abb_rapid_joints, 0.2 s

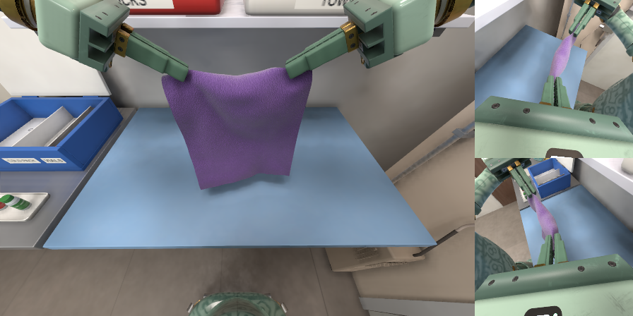R joints 102 50 -49 118 -93 83 153, 464 -87 1137, 20 79 -58, 97 -24 1, 5. L joints 102 51 -49 119 -93 83 154, 458 88 1134, 20 -79 -58, -97 -24 0, 4. Torso joints 202. Base. Head 0 50. Camera 206 0 1230, 64 0 -77, 0 -100 0
T_ROB_R: MoveAbsJ [101.5,49.8,-48.6,118.2,-93.0,83.3,153.3], vmax, fine, tool0;
T_ROB_R: g_MoveTo 5.0;
T_ROB_L: MoveAbsJ [101.7,50.6,-49.1,119.5,-92.6,82.6,154.4], vmax, fine, tool0;
T_ROB_L: g_MoveTo 3.7;
Set_torso [202.1];
Set_base [0.0,0.0,0.0];
Set_head [0.0,50.0];

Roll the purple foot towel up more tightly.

T_ROB_R: MoveAbsJ [101.5,49.8,-48.7,118.2,-93.1,83.2,153.3], vmax, fine, tool0;
T_ROB_R: g_MoveTo 0.0;
T_ROB_L: MoveAbsJ [101.7,50.6,-49.1,119.5,-92.6,82.6,154.3], vmax, fine, tool0;
T_ROB_L: g_MoveTo 1.0;
Set_base [-0.2,0.0,0.0];
